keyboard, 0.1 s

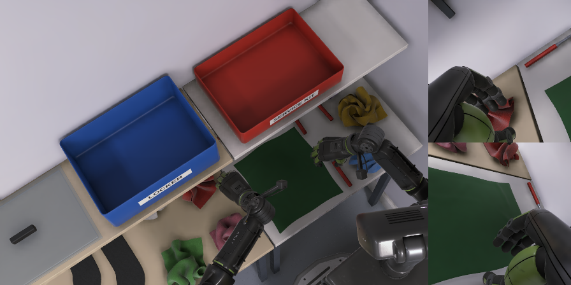R 187 1827 645, 1 100 1, -99 1 13, 36, tips 15 21 124, 21 72 125, 4 72 125, -12 74 122, -27 75 109. L -110 1820 579, -16 97 20, 60 25 -76, 31, tips 15 -24 124, 21 -70 125, 4 -70 125, -12 -71 122, -27 -73 109. Base. Camera 1932, -9 92 37, 100 10 0

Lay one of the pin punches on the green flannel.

R> d1 L> d1 x1 B 10 -1 -1.5
